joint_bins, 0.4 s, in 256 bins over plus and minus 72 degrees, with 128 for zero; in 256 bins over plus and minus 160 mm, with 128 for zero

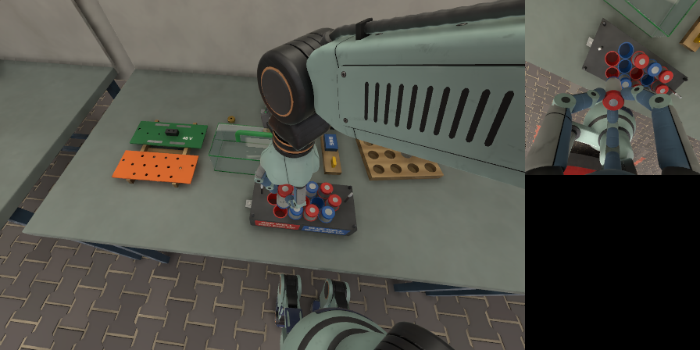R joints -41 -11 120 -8 64 134, 242 196 1031, 0 -1 -100, 1 -100 1, 26, tips 0 -20 146, 19 11 146, -18 11 145. Torso joints 183. Base. Camera 45 218 1417, 50 6 -86, 12 -99 0

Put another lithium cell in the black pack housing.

130 133 137 127 114 129 20 128 128 128 128 128 128 128 128 128 128 128 128 128
